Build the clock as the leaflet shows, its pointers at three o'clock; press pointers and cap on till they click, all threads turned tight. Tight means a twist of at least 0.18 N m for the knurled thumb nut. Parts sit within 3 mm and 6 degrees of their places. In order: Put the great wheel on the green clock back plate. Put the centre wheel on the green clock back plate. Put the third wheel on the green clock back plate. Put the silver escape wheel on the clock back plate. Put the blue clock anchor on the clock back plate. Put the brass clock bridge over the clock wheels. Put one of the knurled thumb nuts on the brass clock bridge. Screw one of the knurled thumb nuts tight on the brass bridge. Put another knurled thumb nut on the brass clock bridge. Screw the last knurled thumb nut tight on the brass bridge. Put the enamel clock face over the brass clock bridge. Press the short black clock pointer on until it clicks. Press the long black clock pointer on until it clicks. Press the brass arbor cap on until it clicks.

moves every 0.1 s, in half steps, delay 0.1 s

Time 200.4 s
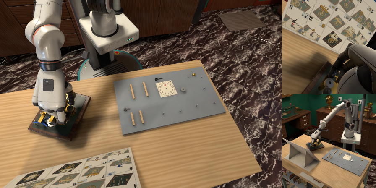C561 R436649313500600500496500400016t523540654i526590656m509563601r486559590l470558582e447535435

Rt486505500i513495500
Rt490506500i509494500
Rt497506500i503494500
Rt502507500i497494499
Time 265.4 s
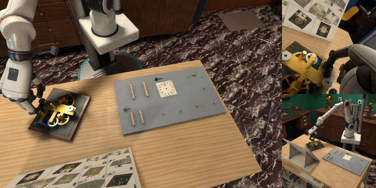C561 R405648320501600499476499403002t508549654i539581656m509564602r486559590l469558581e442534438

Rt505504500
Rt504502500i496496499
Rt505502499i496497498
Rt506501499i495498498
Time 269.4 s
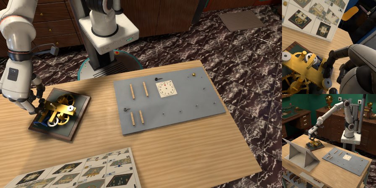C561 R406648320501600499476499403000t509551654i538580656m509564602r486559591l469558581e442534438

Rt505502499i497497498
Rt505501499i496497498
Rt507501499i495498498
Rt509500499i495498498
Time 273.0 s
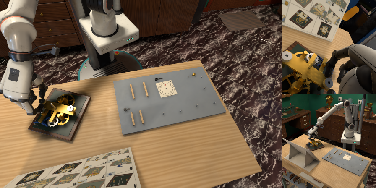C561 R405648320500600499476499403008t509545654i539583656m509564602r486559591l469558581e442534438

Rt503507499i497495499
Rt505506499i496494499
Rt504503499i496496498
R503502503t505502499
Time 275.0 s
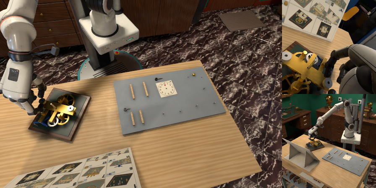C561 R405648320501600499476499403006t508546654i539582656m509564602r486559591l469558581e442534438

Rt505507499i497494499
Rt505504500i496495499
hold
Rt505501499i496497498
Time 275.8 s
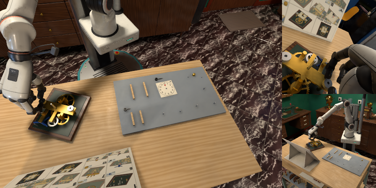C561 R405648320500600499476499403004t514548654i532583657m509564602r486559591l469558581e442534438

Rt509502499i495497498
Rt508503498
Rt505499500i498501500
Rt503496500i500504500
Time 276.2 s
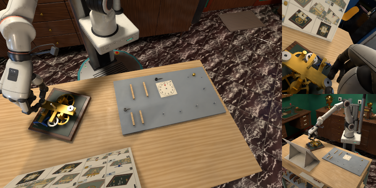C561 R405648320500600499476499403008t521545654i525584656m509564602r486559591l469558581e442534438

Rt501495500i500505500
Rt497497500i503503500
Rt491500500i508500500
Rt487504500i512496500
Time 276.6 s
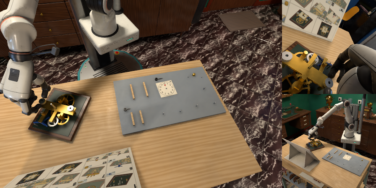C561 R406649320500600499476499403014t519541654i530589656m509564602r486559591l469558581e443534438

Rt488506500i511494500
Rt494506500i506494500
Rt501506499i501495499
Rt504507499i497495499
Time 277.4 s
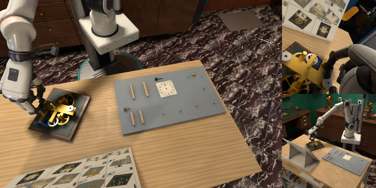C561 R406648320500600499476499403000t510551654i537581656m509564602r486559591l469558581e442534438

Rt508500499i495498498
Rt508500499i494498498
Rt509501499i494498498
Rt510502499i495497498
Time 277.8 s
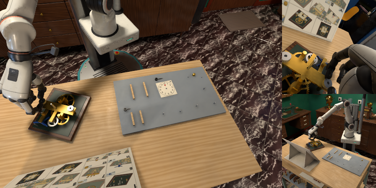C561 R405648320500600499476499403005t515547654i531583656m509564602r486559591l469558581e442534438

Ri496497498
Rt507504498
Rt503497500i499503500
Rt502494500i500505500
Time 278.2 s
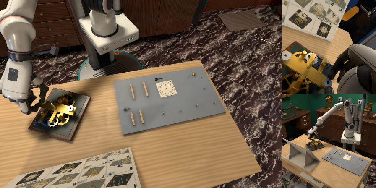C561 R405648320500600499476499403008t521545654i525585656m509564602r486559591l469558581e442534438

Rt500495500i502504500
R501500501t494498500i506501500
Rt489503500i511498500
Rt487506500i512495500
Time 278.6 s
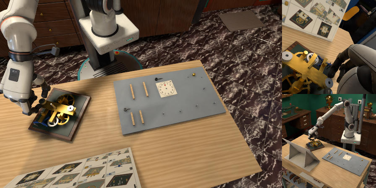C561 R406649320500600499476499403014t516541654i533588656m509564602r486559591l469558581e443534438

Rt491506500i508494500
Rt497506500i502494500
Rt503507499i498495499
Rt505507499i496494499
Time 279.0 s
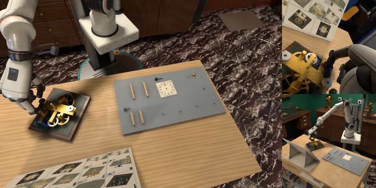C561 R405648320501600498476499403001t509550654i539581656m509564602r486559591l469558581e442534438

Rt505504500
Rt504502500i497496499
Rt505501499i496497498
Rt507500499i495498498
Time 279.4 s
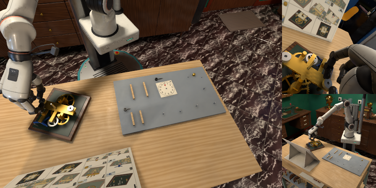C561 R406648320500600499476499403000t511551654i537581657m509564602r486559591l469558581e442534438

Rt509500499i495498498
Rt509501499i494498498
Rt510501499i495497498
Rt509502498i496497498
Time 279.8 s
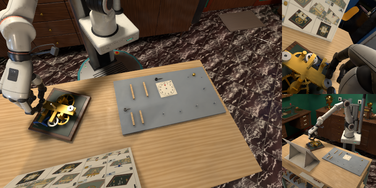C561 R405648320500600499476499403006t517547654i529584656m509564602r486559591l469558581e442534438

Ri497496498
Rt504498500i498501500
Rt502495500i499505500
Rt501495500i500505500
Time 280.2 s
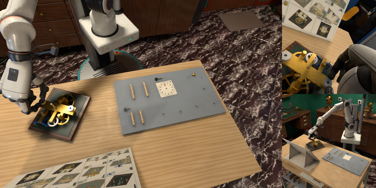C561 R405648320500600499476499403009t522544654i525586656m509564602r486559591l469558581e442534438

Rt496497500i504503500
Rt491501500i510499500
Rt487505500i513495500
Rt489506500i511494500
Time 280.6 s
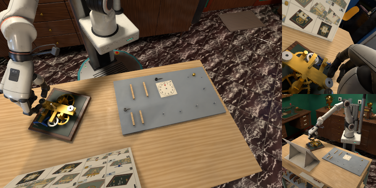C561 R406649320500600499476499403012t513543654i536587656m509564602r486559591l469558581e442534438

Rt495506500i504494500
Rt501506500i499495500
Rt505507499i497494499
Rt505505499i496495498
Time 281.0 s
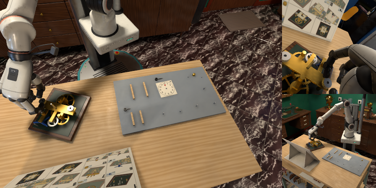C561 R405648320501600498476499403001t509550654i539581656m509564602r486559591l469558581e442534438

hold
Rt505501499i497497498
Rt506501499i496498498
Rt508500499i495498498
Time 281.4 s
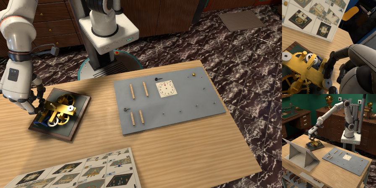C561 R406648320500600499476499403001t511550653i536581656m509564602r486559591l469558581e442534438

Rt509500499i494498498
Rt509501499i494497498
Rt509502499i495497498
Rt508503499i496497499
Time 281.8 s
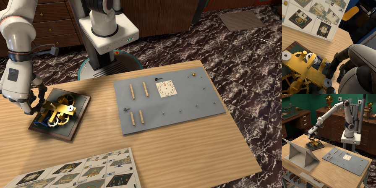C561 R405648320500600499476499403007t518546654i528584656m509564602r486559591l469558581e442534438

Rt505499500i497501500
Rt503496500i499503500
Rt502495500i500505500
Rt499496500i503503500
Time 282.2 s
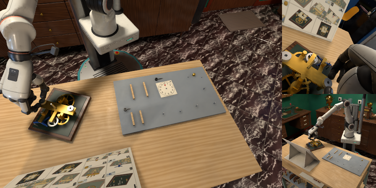C561 R406649320501600499476499403013t523542654i525588656m509564602r486559591l469558581e442534438

Rt492499500i507501500
Rt487503500i511497500
Rt487506500i512494500
Rt492507500i507494500
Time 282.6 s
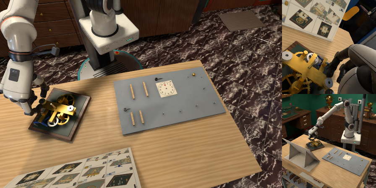C561 R406648320500600499476499403010t510544654i537585656m509564602r486559591l469558581e442534438

Rt499507500i501495500
Rt504507499i498495499
Rt505506499i496494499
Rt505503499
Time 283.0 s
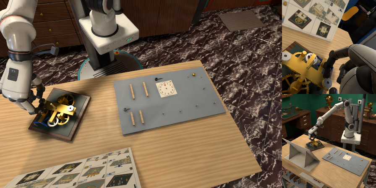C561 R405648320501600498476499403000t510551654i538581656m509564602r486559591l469558581e442534438

Ri497497498
Rt506501499i497497498
Rt507500499i495498498
Rt508500499i494498498
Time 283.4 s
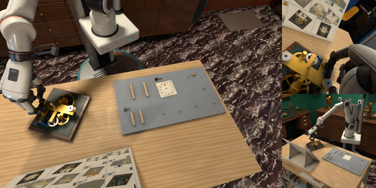C561 R406648320500600499476499403001t511550654i536581656m509564602r486559591l469558581e442534438

Rt509500499i494498498
Rt510501499i495497498
Rt509502499i496497498
hold
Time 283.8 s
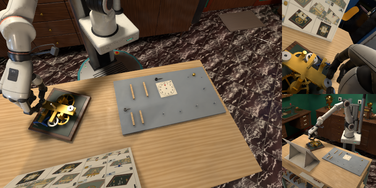C561 R405648320500600499476499403007t520546654i527584656m509564602r486559591l469558581e442534438

Rt503498500i498502500
Rt502495500i499505500
Rt501495500i501505500
Rt496497500i506502500
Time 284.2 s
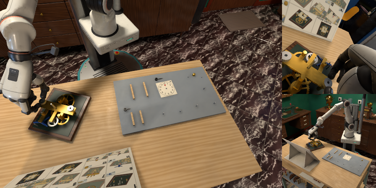C561 R406649320501600499476499403013t522542654i525588656m509564602r486559591l469558581e442534438

Rt490501500i510498500
Rt487505500i512495500
Rt490507500i509494500
Rt496506500i504494500
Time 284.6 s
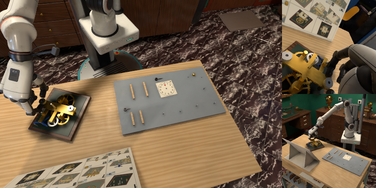C561 R405648320500600499476499403007t509545654i539583656m509564602r486559591l469558581e442534438

Rt502507499i499495499
Rt504507499i496494499
Rt505504500
Rt504502500i497496499
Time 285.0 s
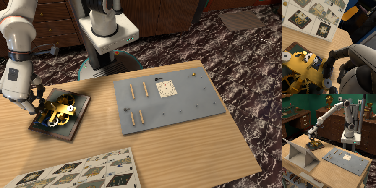C561 R406648320501600498476499403000t510551654i538580656m509564602r486559591l469558581e442534438

Rt505501499i496497498
Rt506500499i495498498
Rt508500499i495498498
Rt509501499i495498498
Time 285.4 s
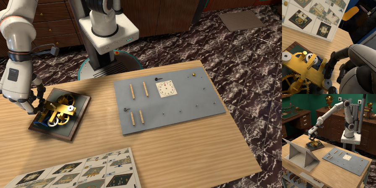C561 R406648320500600499476499403003t513549654i533582656m509564602r486559591l469558581e442534438

Rt510501499i495498498
Rt509502498i495497498
Rt508503498i496497498
Rt505503499
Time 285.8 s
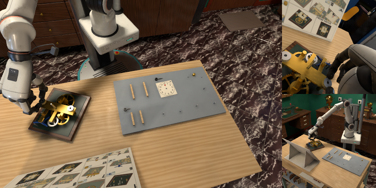C561 R405648320500600499476499403007t520546654i527584656m509564602r486559591l469558581e442534438

Rt503500499i500500499
Rt502496500i500504500
Rt502495500i500505500
hold
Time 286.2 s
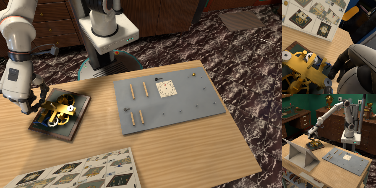C561 R406648320501600499476499403011t523543654i526587656m509564602r486559591l469558581e442534438

hold
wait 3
Rt501501501i499502501m499499503r500499502l500499502
Rm499498504
Rt501504501i500499501r500498503l501498503
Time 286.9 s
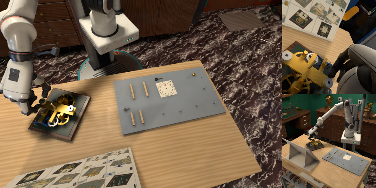C561 R406649320500600499476499403015t524541655i525591656m509562604r486558592l469557583e442534438

Rt500506500i500495500
Ri500495500
Rt500499500i500495500
Ri501494500
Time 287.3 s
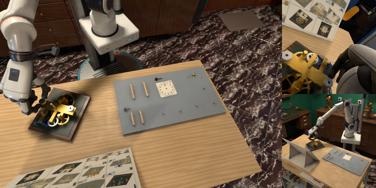C561 R406648320500600499476499403010t524543655i525587657m509561605r486557594l470555585e442534438

Rt500501499i500498499m500501500r500500499
Rt500504498i500498498m500500496r500500496l500501497
Rt500503499i500499498m500500495l501500496
Rt500504499i500497499m500500495r500500496l501500496
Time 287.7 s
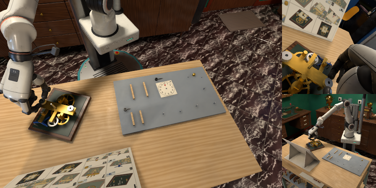C561 R406649320500600499476499403009t524544654i525586657m509561601r486557590l470556581e442534438

Rm500500496r500501497l500501497
Rm500501497r500501497
Rr499501498l500501498
hold
hold
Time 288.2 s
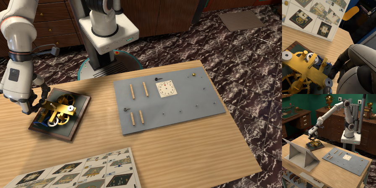C561 R406649320500600499476499403009t524544655i525586657m509562597r486558587l470557578e442534438

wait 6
Rt500502499i500498499m500500502r500500502l500500501
Rt500496500i500504500m500500503r500500503l500500503
Rt498495500i501505500m500500504r500500504
Rt493497500i506503500m500501504r500500504l501499503
Rt487502500i512498500m500501504r500500503l501499503
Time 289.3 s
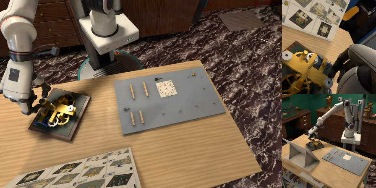C561 R406649320500600499476499403016t521540655i527591657m509563601r486557591l469557581e442534438

Rt485507500i514494500r500500503
Rt489508500i509493500m500500502l500500502
Rt497507500i503494500m500500502r500500502
Rt503506499i499495499
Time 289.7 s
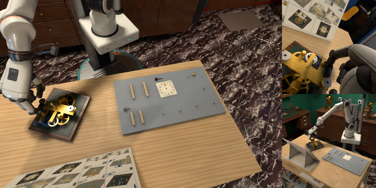C561 R405648320501600498476499403002t507549655i540582657m509563605r486557594l469556585e442534438

Rt506507499i497494499m500500502l501500501
Rt505504500r500500501
Rt504501500i497497499
Rt505500499i496498498r500500501
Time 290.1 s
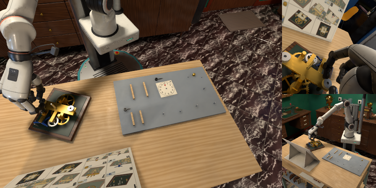C561 R406648320501600499476499403000t511552654i538580657m509563607r486557595l470556585e442534438

Rt506499499i495499498
Rt508498499i494499498
Rt509499499i493499498m500500501r500500501l500500501
Rt510500499i494498498
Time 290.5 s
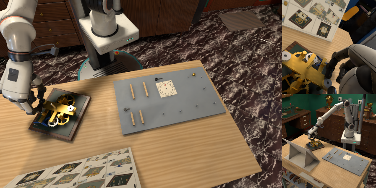C561 R405648320500600499476499403004t515548654i532584657m509563607r486557596l470556586e442534438

Rt510501499i495498498
Ri496497499
Rt504497501i497502501
Rt502495501i499505501
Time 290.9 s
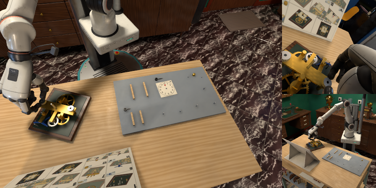C561 R405648320500600499476499403008t522545654i525585657m509563608r486557597l470556586e442534438

Rt501494500i500505500
Rt496496500i504503500
Rt490500500i510499500
Rt485505500i514495500
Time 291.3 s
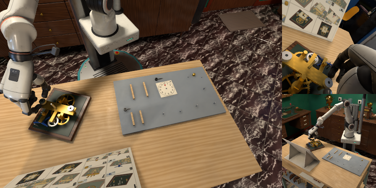C561 R406649320500600499476499403015t516540655i533589657m509563608r486557597l470556586e442534438

Rt487508500i512494500
Rt494507500i505494500
Rt501507500i501495500
Rt504507499i497494499
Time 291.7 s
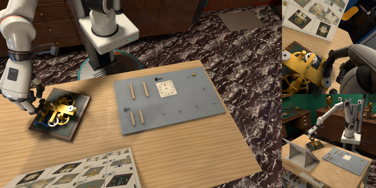C561 R405648320501600498476499403001t508550655i540581657m509563608r486557597l470556586e442534438

Rt505505499
Rt504502499i496496498
Rt504500499i496498498
Rt506499499i496498498
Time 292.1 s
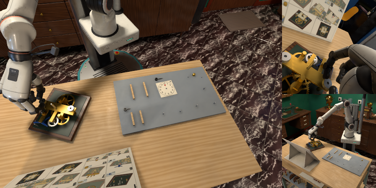C561 R406648320500600499476499403000t511552654i537581657m509563608r486557597l470556586e442534438

Rt508499500i495499498
Rt509499500i494499499
Rt509500499i493499498
Rt510500499i494498498
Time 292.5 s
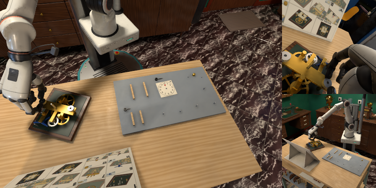C561 R405648320500600499476499403005t516548654i531584657m509563608r486557597l470556586e442534438

Rt509502499i495497498
Rt506498500i497501500
Rt503496500i498504500
R504500501t502494500i500505500
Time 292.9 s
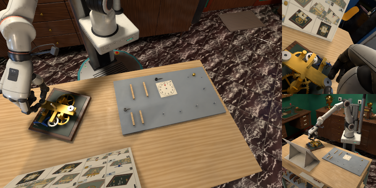C561 R406648320501600499476499403010t523544654i525587657m509563608r486557597l470556586e442534438

Rt498495500i502504500
Rt492499500i508501500
Rt486504500i512497500
Rt485507500i513493500
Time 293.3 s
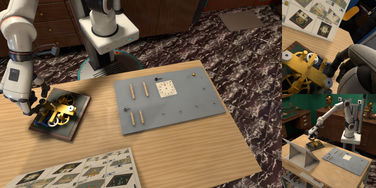C561 R406648320500600499476499403012t512543654i536588657m509563608r486557597l470556586e443534438

Rt491507500i508493500
Rt498507500i502494500
R504500501t504507500i499495500
Rt505507499i496494499
